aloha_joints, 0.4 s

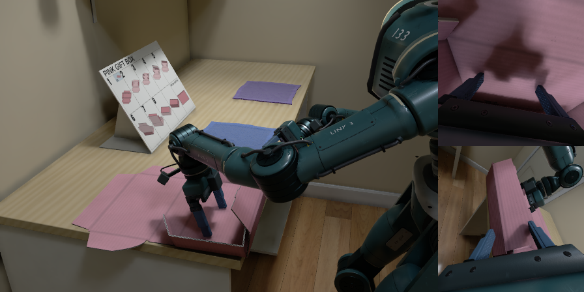R joints -6 24 -32 125 -149 44 -75, 378 -12 891, 56 70 -44, 63 -2 78, 71. L joints 60 20 -72 63 73 -97 38, 485 142 817, -31 1 -95, -2 -100 0, 110. Torso joints 429. Base. Camera 221 987 1441, 25 -86 -44, -96 -27 -2
[1.047, 0.349, -1.255, 1.093, 1.276, -1.694, 0.670, 1.00, -0.106, 0.416, -0.556, 2.189, -2.599, 0.761, -1.301, 0.64, 0.429, 0.000, 0.000, 0.000]

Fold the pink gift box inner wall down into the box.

[1.034, 0.345, -1.263, 1.074, 1.271, -1.679, 0.652, 1.00, -0.171, 0.436, -0.529, 2.259, -2.629, 0.768, -1.274, 0.61, 0.428, 0.000, 0.000, 0.000]
